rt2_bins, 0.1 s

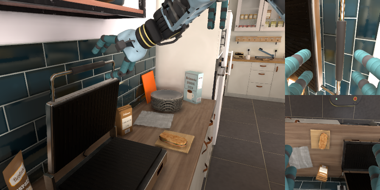R 371 -177 555, 0 0 -100, 0 100 0, 112, tips 19 -66 131, 19 66 131, -19 66 131, -19 -66 131. L 655 100 453, 87 -5 -49, 49 -2 87, 61, tips 19 39 131, 19 -39 131, -19 -39 131, -19 38 131. Camera 342 596 540, 36 -88 -31, -93 -37 -1

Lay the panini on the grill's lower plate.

0 129 126 126 128 128 128 0 128 128 128 128 128 128 128 128 128 128 128 128 128 128 128 128 128 128 114 128 128 128 128 128 128 128 128 128 128 128 128
